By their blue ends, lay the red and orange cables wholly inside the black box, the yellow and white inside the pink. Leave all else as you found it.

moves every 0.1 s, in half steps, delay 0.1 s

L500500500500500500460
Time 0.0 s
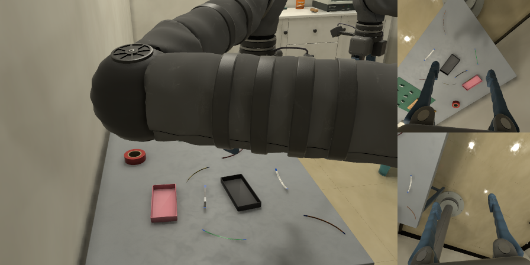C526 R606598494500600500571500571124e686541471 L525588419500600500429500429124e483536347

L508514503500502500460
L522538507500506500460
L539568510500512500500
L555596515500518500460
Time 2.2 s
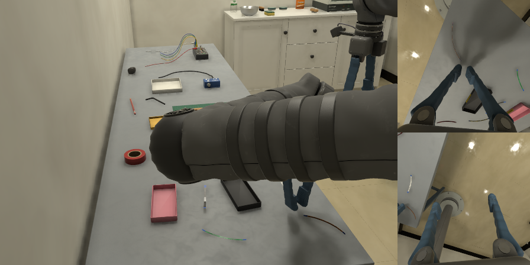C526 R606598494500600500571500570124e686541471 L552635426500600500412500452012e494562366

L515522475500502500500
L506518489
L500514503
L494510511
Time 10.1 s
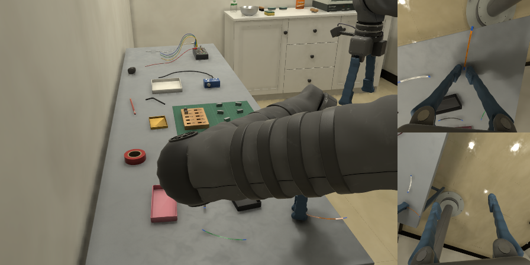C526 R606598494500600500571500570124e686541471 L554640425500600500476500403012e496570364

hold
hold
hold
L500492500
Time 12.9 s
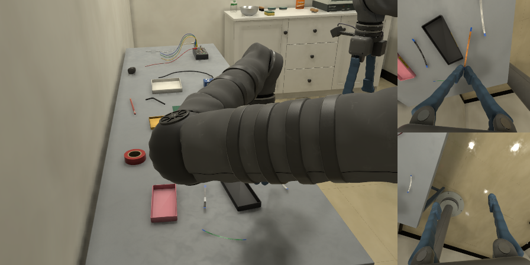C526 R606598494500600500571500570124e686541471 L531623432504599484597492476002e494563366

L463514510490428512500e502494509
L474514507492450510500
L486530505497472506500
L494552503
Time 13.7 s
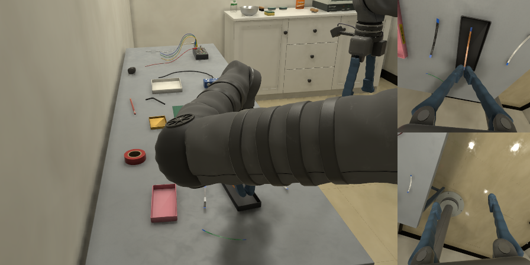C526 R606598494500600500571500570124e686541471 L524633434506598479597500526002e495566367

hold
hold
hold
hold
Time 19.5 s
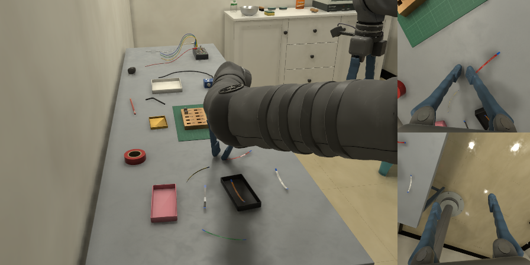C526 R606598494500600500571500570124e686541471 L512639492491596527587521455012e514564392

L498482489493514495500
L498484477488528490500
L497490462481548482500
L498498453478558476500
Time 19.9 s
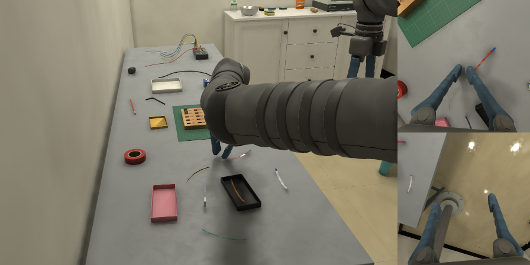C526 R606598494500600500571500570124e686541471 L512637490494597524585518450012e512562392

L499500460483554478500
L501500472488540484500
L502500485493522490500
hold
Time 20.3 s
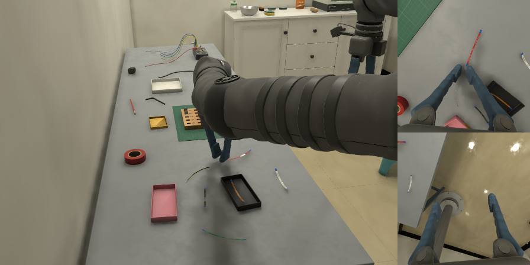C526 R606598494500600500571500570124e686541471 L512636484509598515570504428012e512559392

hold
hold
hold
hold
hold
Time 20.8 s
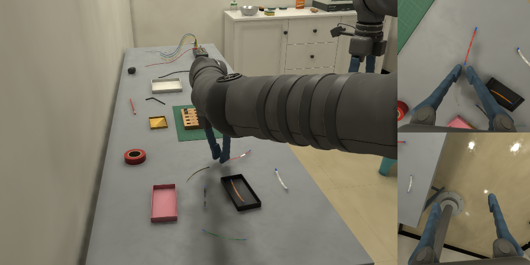C526 R606598494500600500571500570124e686541471 L512636483513598512565500424012e513559393

L512506508499512499500
L523510517497520500500
L527514521499524501500
L523514519501520501500
L514514512
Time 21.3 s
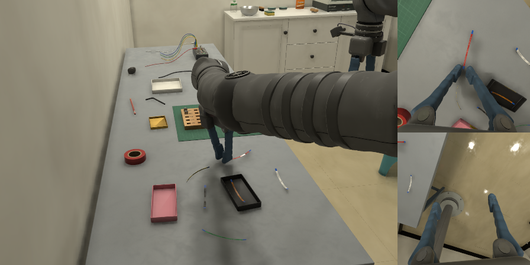C526 R606598494500600500571500570124e686541471 L515638485515598510558499419012e517559397

L508514506
L506510503500502500500
L501506501
hold
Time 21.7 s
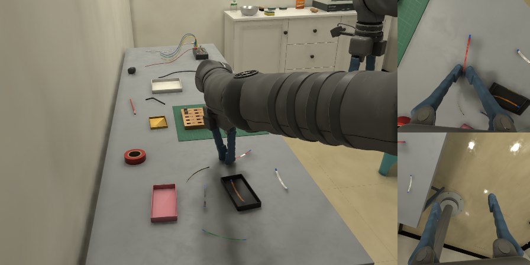C526 R606598494500600500571500570124e686541471 L517640486515598510554500416012e520560399

L500502500500500500488
hold
hold
hold
hold
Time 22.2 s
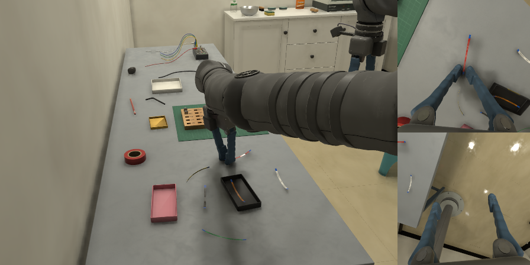C526 R606598494500600500571500570124e686541471 L517640486515598509554500416012e520560399

hold
hold
L500490500
L500478500
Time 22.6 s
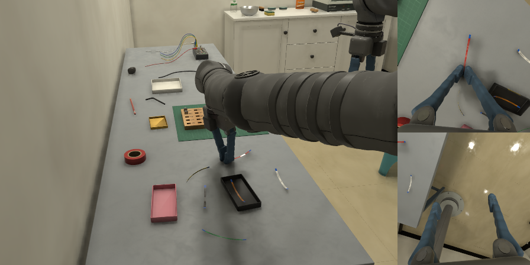C526 R606598494500600500571500570124e686541471 L517640486515598509554500416002e520560399

L500460500
L500450500
L500452500
L500462500
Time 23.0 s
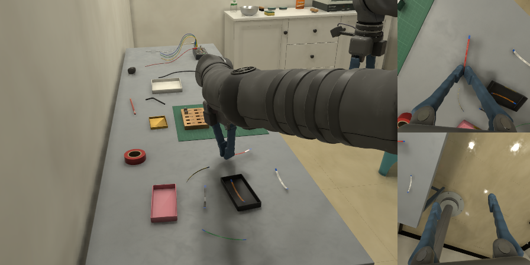C526 R606598494500600500571500570124e686541471 L517636486515598510554500416002e518557398

L500476500
hold
hold
hold
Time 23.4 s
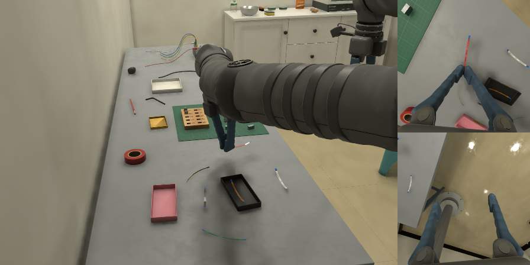C526 R606598494500600500571500570124e686541471 L517630486515598510554500416002e517555398

hold
L505476476496482501500
L511454450490462501500e441490451
L515448416486438502500
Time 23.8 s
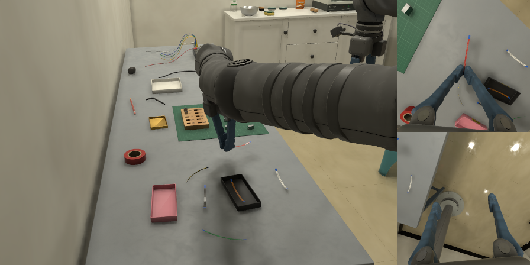C526 R606598494500600500571500570124e686541471 L517630486514599509555500417002e516555397

L520460395483422502500
L522478379480412502500
L525490374479406503500
L526498371480404505500
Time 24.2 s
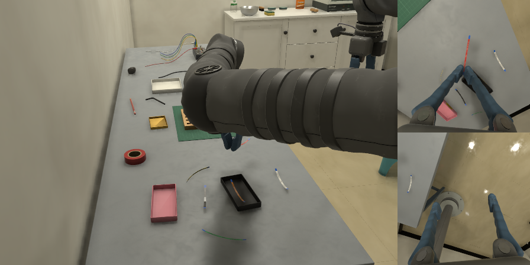C526 R606598494500600500571500570124e686541471 L520622471509599507583496444002e503554384

L527502372481404506500
L524510378484408509500
L523518389485416508500
L517522414490434507500e484528453
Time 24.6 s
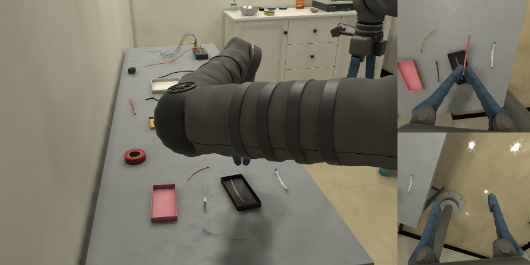C526 R606598494500600500571500570124e686541471 L523622453505600502599495487002e494556371

L513524440493454504500
L507538466494474503500
L504554483
L500562494
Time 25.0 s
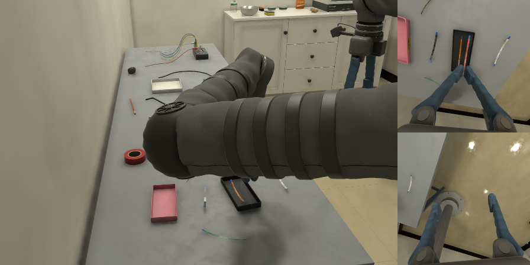C526 R606598494500600500571500570124e686541471 L526626439501600497597499524002e492560364

L500556497
L500538500
L500524500
hold
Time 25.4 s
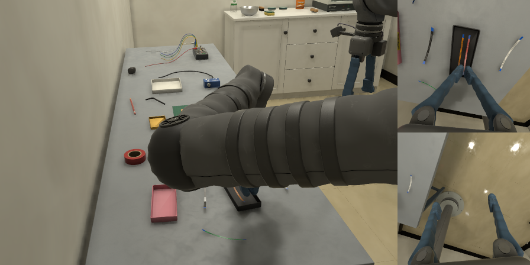C526 R606598494500600500571500570124e686541471 L526635438501600496597500526002e493564364

hold
hold
hold
L500500500500500500510
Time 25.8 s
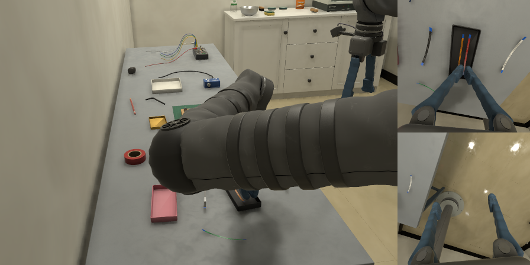C526 R606598494500600500571500570124e686541471 L526637438501600496597500526002e494565364

L500500500500500500503
L500492500
L500480500
L513470502501502501506
L535470506503504500500
L566476513503508500500
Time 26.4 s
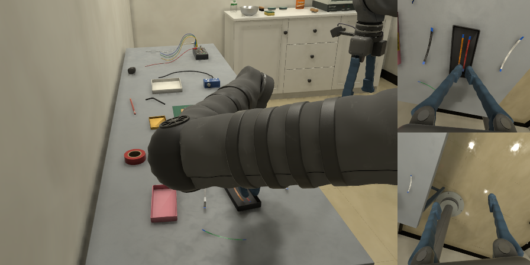C526 R606598494500600500571500570124e686541471 L527634439501600497597500526008e493564364

L594484517503512500500
L607496519503514500500
L610510519504514502500
L593520515503512500500
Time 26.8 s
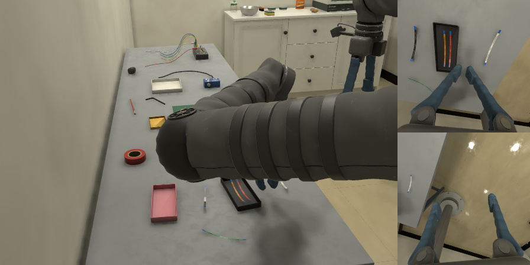C526 R606598494500600500571500570124e686541471 L539631441500600498598500520012e496564370

L570524512503510500500
L545520508
hold
hold
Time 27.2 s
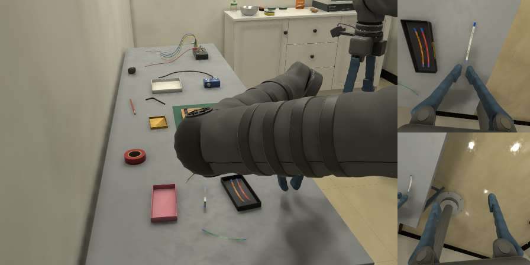C526 R606598494500600500571500570124e685541471 L552634443500600500599500515012e502567377

hold
hold
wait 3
L495506507500502500500
L492514512
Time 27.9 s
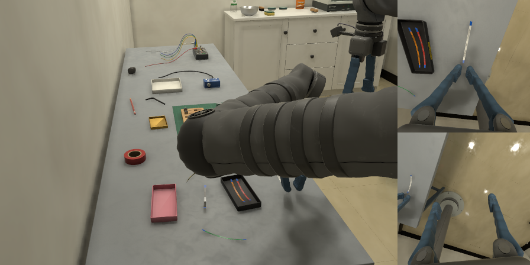C526 R606598494500600500571500570124e686541471 L553635443500600500599500514012e502567377

L492522515
L494526511500502500500
L495524507
L498518504
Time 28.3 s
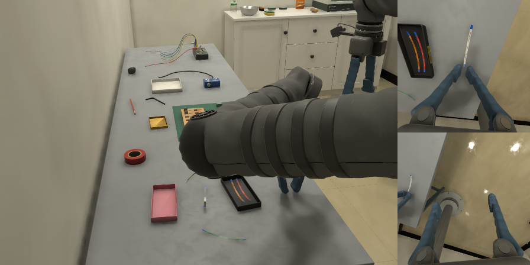C526 R606598494500600500571500570124e686541471 L552637445500600500599500513012e503568378

L500512503
L500506503
hold
L500500500500500500494
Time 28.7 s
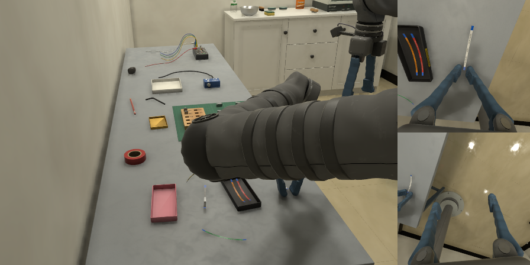C526 R606598494500600500571500570124e686541471 L552640446500600500599500513012e504570378

L500500500500500500494
L500500500500500500488
hold
hold
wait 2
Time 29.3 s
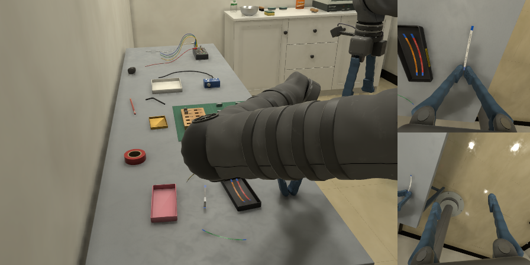C526 R606598494500600500571500570124e686541471 L552640446500600500599500513003e504570378

L500490500e500502497
L500480500
L500462500
L500450500
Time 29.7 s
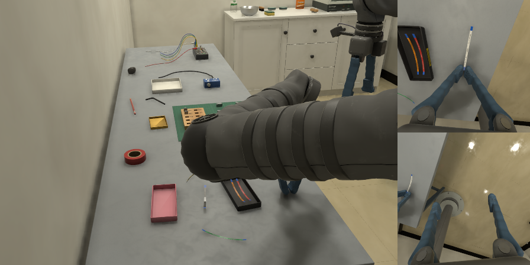C526 R606598494500600500571500570124e686541471 L552639446500600500599500513003e503570378

L500450500
L500462500
L500478500
hold
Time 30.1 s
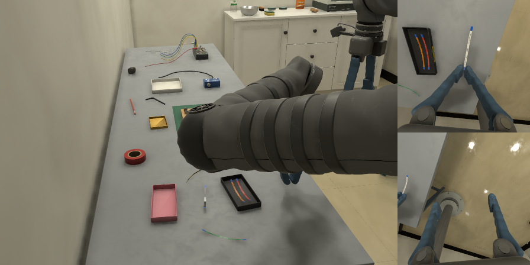C526 R606598494500600500571500570124e686541471 L552631446500600500599500513003e502566378

L500496500
hold
hold
hold
L471470492497502500500
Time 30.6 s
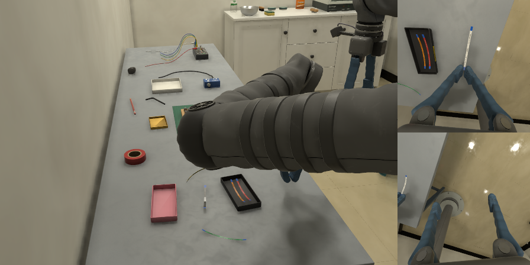C526 R606598494500600500571500570124e686541471 L552630446500600500599500513003e502565379

L437444482
L394440470493502498500
L367460462489502500500
L349480457486502499500
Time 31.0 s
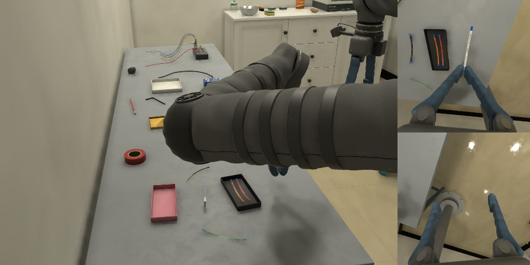C526 R606598494500600500571500570124e686541471 L541623443500600498599500512003e498560375

L342492455486504499500
L339496455486504499500
L339500455486504499500e470474443
L339500455486502499500
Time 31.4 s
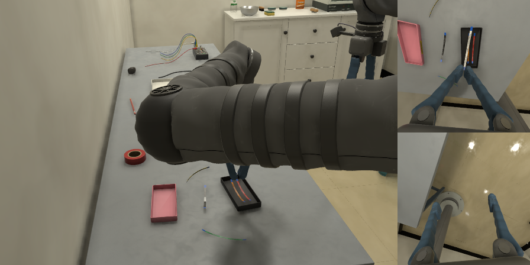C526 R606598494500600500571500570124e686541471 L516622436501599490600500510003e490553364

L341502453486502499500
L349506457489502500500
L363514460490504501500
L395518468493504501500
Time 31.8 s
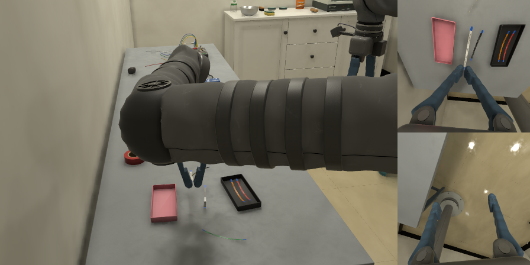C526 R606598494500600500571500570124e686541471 L493622429502599483600499509003e487549357

L426522478494502503500
L459538488
L482558495499500501500
L493562498
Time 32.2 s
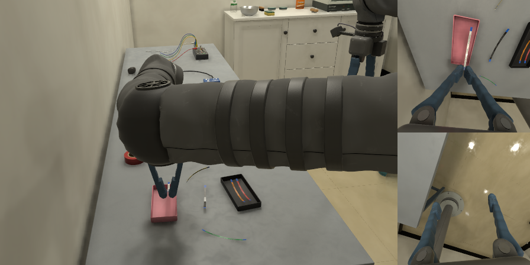C526 R606598494500600500571500570124e686541471 L479627425502598479600500508003e487549356

L499554499
L500538500
L500524500
hold
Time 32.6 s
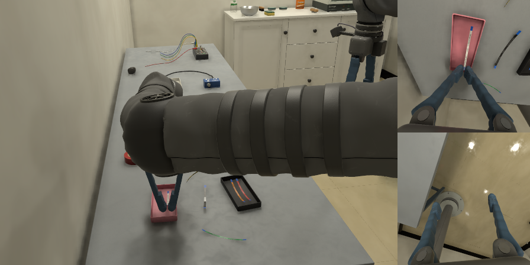C526 R606598494500600500571500570124e686541471 L478635425502598479600500507003e488553357

hold
hold
hold
L500500500500500500510
L500500500500500500503
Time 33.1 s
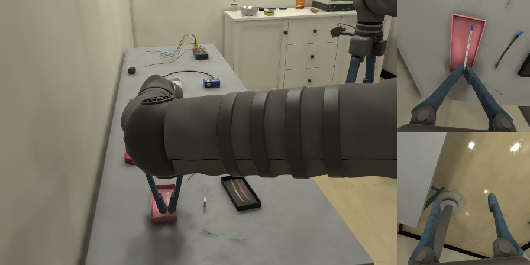C526 R606598494500600500571500570124e686541471 L478636425502598480600500507003e488554357

L500494500
L500480500
L504472510501510499506
L509474530506530495500
L515480554510556491500
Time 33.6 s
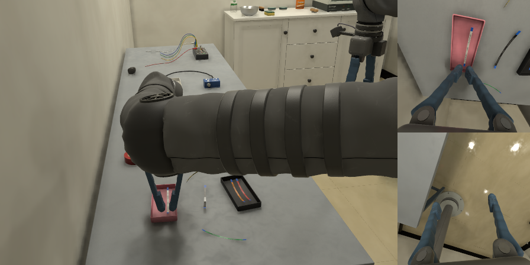C526 R606598494500600500571500570124e686541471 L478634425501598480600500507008e487553357

L521486579516580488500
L521490594519598488500
L524496603520606490500
L525506602520606492500
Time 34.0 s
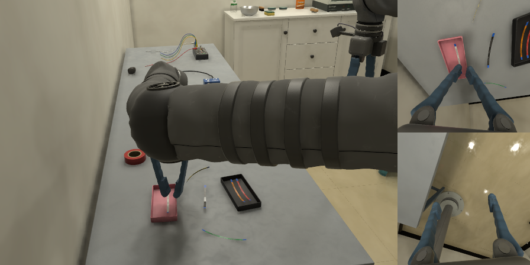C526 R606598494500600500571500570124e686541471 L481631434501599485597495476012e489551363

L524516597519600494500
L519522580516584496500
L514524560513562499500
L510518537508540500500
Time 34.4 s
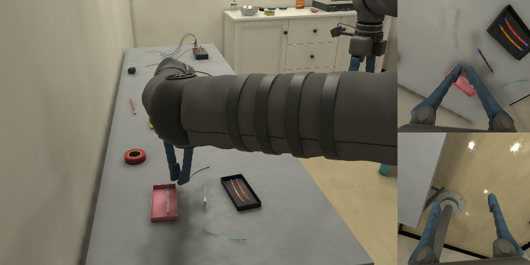C526 R606598494500600500571500570124e686541471 L485633452500600496563497423012e494552373

hold
hold
L500502503
hold
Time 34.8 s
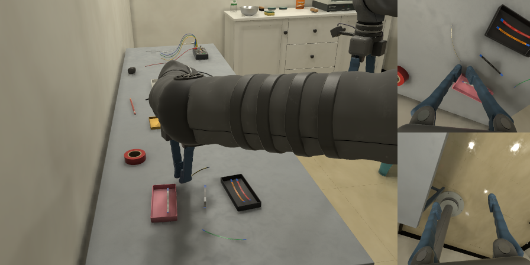C526 R606598494500600500571500570124e686541471 L486635456500600499549500413012e496553375

hold
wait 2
L514508506
L526516514500498500500
L530522516
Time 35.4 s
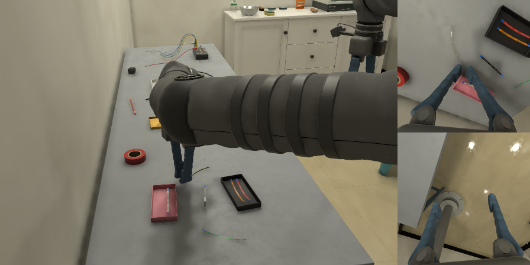C526 R606598494500600500571500570124e686541471 L487636457500600500549500413012e496553375

L522522512
L507518505
L497514500
L490510495e499512493
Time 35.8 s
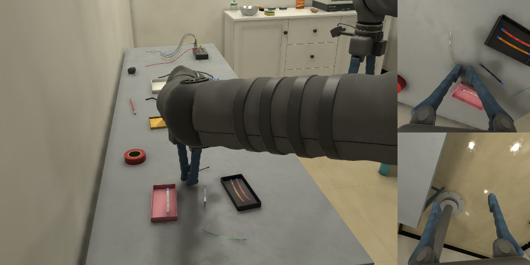C526 R606598494500600500571500570124e686541471 L490639458500600500550500413012e498555378

L489508494
hold
L494502497
L496494498
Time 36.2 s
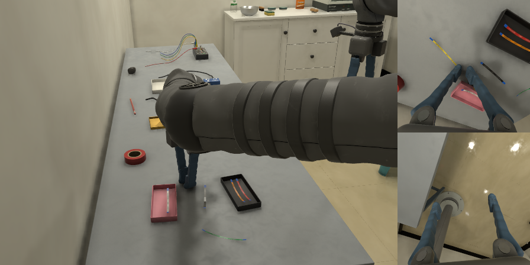C526 R606598494500600500571500570124e686541471 L489640458500600500550500413012e498557377

L499488499500496500500
L497482500500472500500
L496480498500440500500
L492486497500402500500
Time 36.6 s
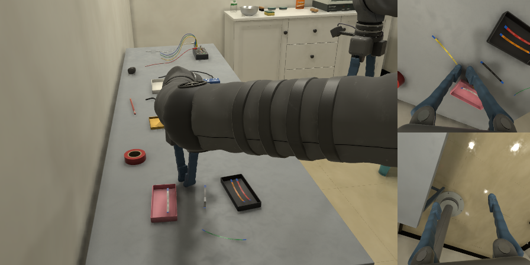C526 R606598494500600500571500570124e686541471 L488639458500600500553500415012e498556377

L490492495500380500500
L493498495500392500500
L494498497500422500500
L499500499500456500500
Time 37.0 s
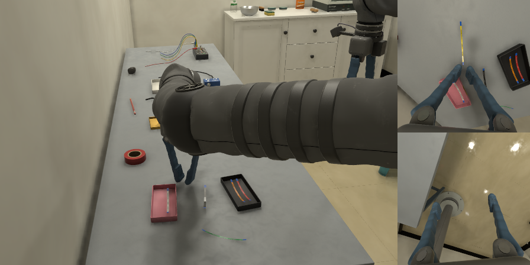C526 R606598494500600500571500570124e686541471 L487637457500600500590500457012e497557376

hold
L500500500
hold
hold
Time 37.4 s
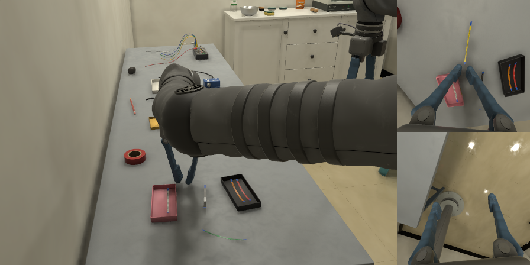C526 R606598494500600500571500570124e686541471 L487637457500600500597500475012e497557375

L500500500
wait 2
L502510509500496500500
L504518516500494500500
L504522516
L502518511
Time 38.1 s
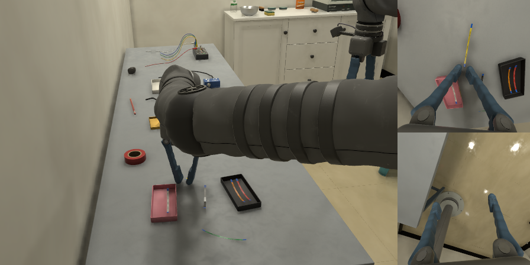C526 R606598494500600500571500570124e686541471 L487639458500600500597500477012e498558377

hold
hold
L500502500
L500502500501500501488
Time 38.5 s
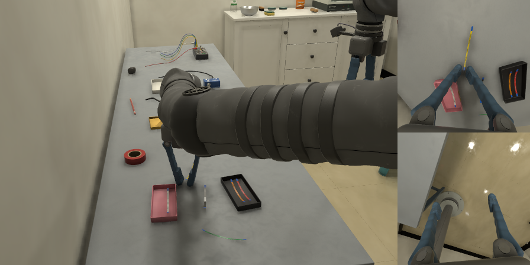C526 R606598494500600500571500570124e686541471 L487640459500600500597500477012e500559378

hold
hold
hold
hold
